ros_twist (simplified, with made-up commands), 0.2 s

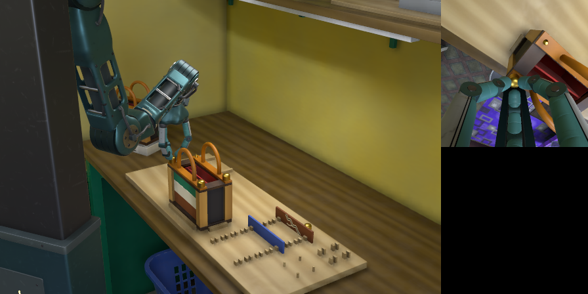R 447 1 178, 0 -1 -100, -51 -86 1, 13, tips 0 -15 153, 13 7 153, -13 7 153. Base. Camera -843 -684 813, 85 36 -39, 38 -92 -1

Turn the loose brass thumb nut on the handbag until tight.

twist: {linear: {x: -0.001, y: 0.003, z: -0.021}, angular: {x: 0.04, y: 0.00, z: 1.82}}
gripper: {position: 0.012}
thumb: {thumb_x: 0.000, thumb_y: 0.000, thumb_z: 0.000}
index: {index_x: 0.000, index_y: 0.000, index_z: 0.000}
middle: {middle_x: 0.000, middle_y: 0.000, middle_z: 0.000}
cmd_vel: {linear: {x: 0.000, y: 0.000}, angular: {z: 0.00}}
